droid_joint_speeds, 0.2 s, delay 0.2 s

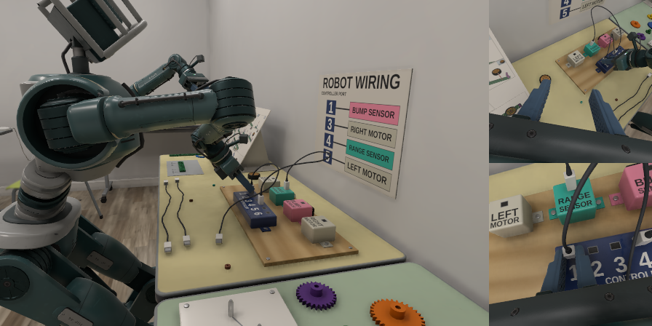R joints 99 15 -111 115 -130 79 -71, 466 -10 60, 64 0 -77, 1 -100 0, 15. L joints 117 94 -84 112 -55 75 -25, 397 343 320, 51 -60 -62, -76 -65 0, 56. Torso joints 262. Base. Camera 221 -890 359, 25 94 -24, 97 -25 1

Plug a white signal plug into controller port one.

[0.00, 0.00, 0.00, -0.01, 0.01, -0.01, -0.01, 0.77, 0.00, -0.01, 0.00, -0.01, 0.00, 0.00, 0.00, 0.49, 0.000, 0.000, 0.000, 0.00]
